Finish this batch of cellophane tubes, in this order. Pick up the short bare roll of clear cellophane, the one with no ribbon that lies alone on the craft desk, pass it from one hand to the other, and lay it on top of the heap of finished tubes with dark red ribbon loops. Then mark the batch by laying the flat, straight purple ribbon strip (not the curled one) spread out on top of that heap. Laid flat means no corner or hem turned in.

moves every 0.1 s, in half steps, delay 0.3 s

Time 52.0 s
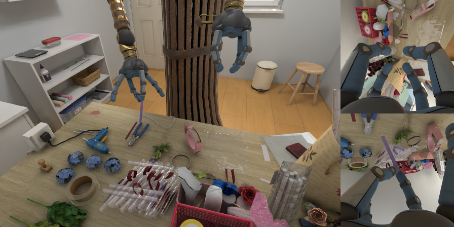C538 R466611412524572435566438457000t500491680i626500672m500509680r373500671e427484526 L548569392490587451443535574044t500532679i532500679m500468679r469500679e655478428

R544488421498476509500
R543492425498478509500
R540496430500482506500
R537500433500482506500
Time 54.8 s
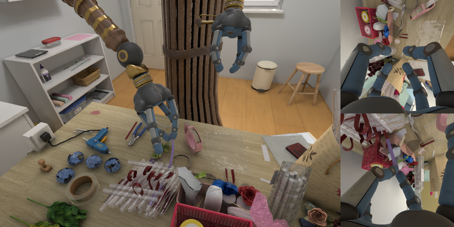C538 R498610352541578454589455502000t500491680i626500672m499509680r373500671e410487440 L548569392490587451443535574044t500532679i532500679m500468679r469500679e655478428

R505514503
R507532504
R506540507
R498540507
R483534504
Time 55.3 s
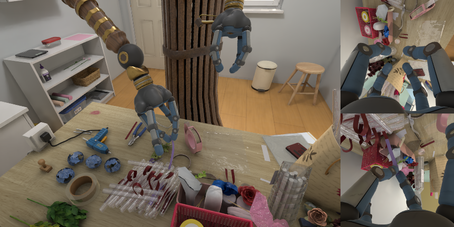C538 R498612352541578454589454503000t500491680i626500672m499509680r373500671e411488439 L548569392490587451443535574044t500532679i532500679m500468679r469500679e655478428

R470526504
R466522503
R466522503
R466522503
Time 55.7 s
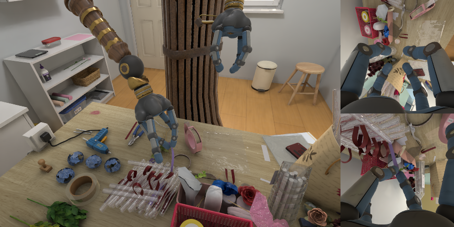C538 R496620353541578454589455503000t500491680i626500672m499509680r373500671e414493440 L548569392490587451443535574044t500532679i532500679m500468679r469500679e655478428

R466522503
R465520501
R465520501
R465522499
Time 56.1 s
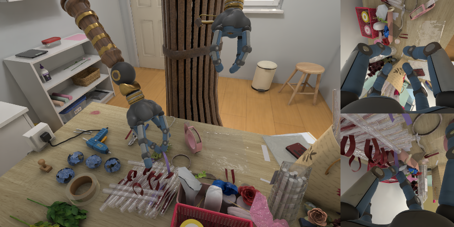C538 R488626353541578454589454503000t500491680i626500672m499509680r373500671e414492439 L548569392490587451443535574044t500532679i532500679m500468679r469500679e655478428

R465522499
R466522496
R466520496
R464520497
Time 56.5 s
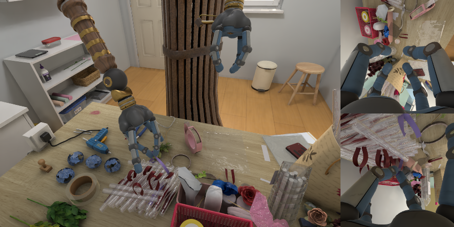C538 R480631352541578454589454503000t500491680i626500672m499509680r373500671e414492437 L548569392490587451443535574044t500532679i532500679m500468679r469500679e655478428

R465518499
R469514500
R473510501
R484504502
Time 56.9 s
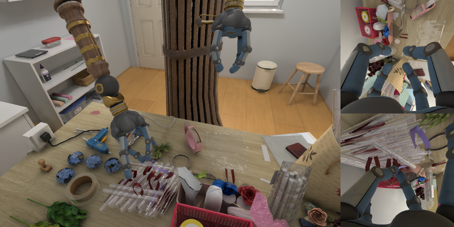C538 R472636351541578454589454503000t500491680i626500672m499509680r373500671e416493434 L548569392490587451443535574044t500532679i532500679m500468679r469500679e655478428

hold
hold
hold
hold
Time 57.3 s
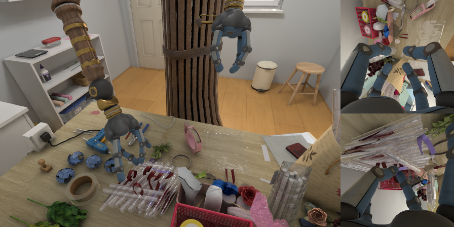C538 R468638351541578454589454502000t500491680i626500672m499509680r373500671e417493432 L548569392490587451443535574044t500532679i532500679m500468679r469500679e655478428

hold
Rt500501498i505500497m501498497r495500497
Rt500489500i514500491m501509499r488500492
R500498502t500486499i516500489m501518500r485500489
Rt500482501i514500489m500518501r487500490
Rt500490500r491500493
Rm500505500
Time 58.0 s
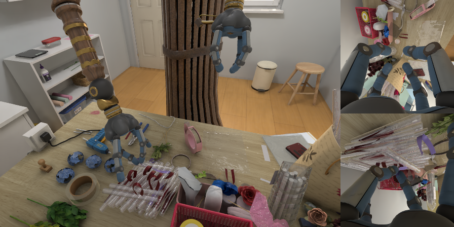C538 R468638351541578454589455502001t500489679i632500669m500510678r369500668e417493432 L548569392490587451443535574044t500532679i532500679m500468679r469500679e655478428

Ri503500497
hold
Ri504500497
R501496504i504500496
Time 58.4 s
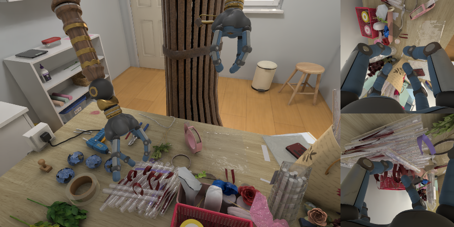C538 R468638351541578454589455502034t500473679i643500660m500527679r354500658e417493432 L548569392490587451443535574044t500532679i532500679m500468679r469500679e655478428

R494484510i502500498
R486470518i501500499
R480462526
R479458532
R476454543
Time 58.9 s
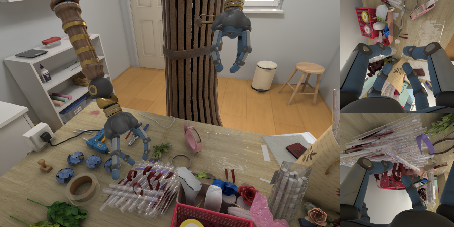C538 R467636352541578454589455502035t500473679i646500657m500527679r354500658e416492433 L548569392490587451443535574044t500532679i532500679m500468679r469500679e655478428

R476456553
R483470546
R491484531
R498492523
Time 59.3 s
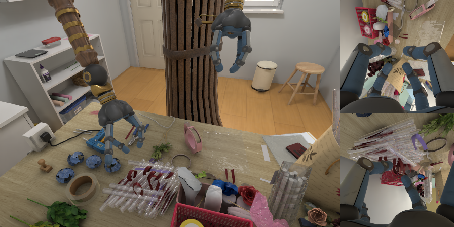C538 R462627360541579453589455502035t500473679i646500657m500527679r354500658e408484440 L548569392490587451443535574044t500532679i532500679m500468679r469500679e655478428

R498494523
R498492523
R496490524e496498524
R494490524e495500530
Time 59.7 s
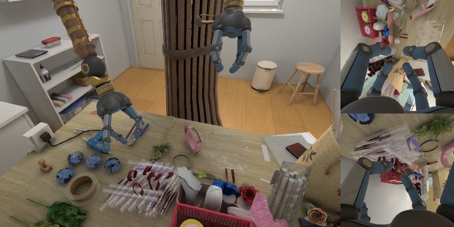C538 R460624366541578454589455502035t500473679i646500657m500527679r354500658e404480447 L548569392490587451443535574044t500532679i532500679m500468679r469500679e655478428

R494490526e496502532
R495490528e498504532
R495490528e498502533
R495490530e499502537
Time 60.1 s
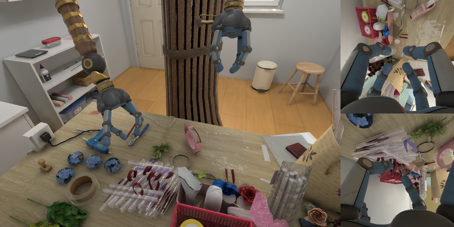C538 R459623371541578454589455502035t500473679i646500657m500527679r354500658e403480453 L548569392490587451443535574044t500532679i532500679m500468679r469500679e655478428

R495490530e500502541
R493490531e501504543
R494490533e501504545
R494490533e503502545
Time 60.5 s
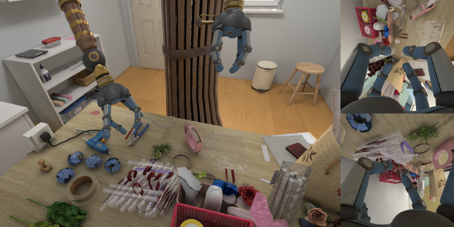C538 R458621377541578453589455502035t500473679i646500657m500527679r354500658e402479462 L548569392490587451443535574044t500532679i532500679m500468679r469500679e655478428

R493488537e505502552
R488482559e512504590
R484474583e524506626
R479470590e535504638
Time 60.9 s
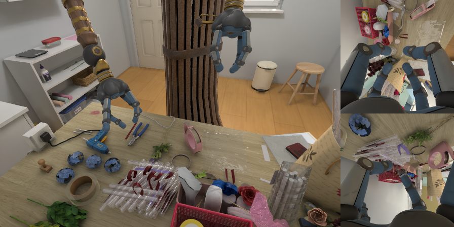C538 R456619383541578453589455502035t500473679i646500657m500527679r354500658e402479471 L548569392490587451443535574044t500532679i532500679m500468679r469500679e655478428

R484472584e543506627
R489480563e541508595
R494488541e530508561
R497494519e516504529
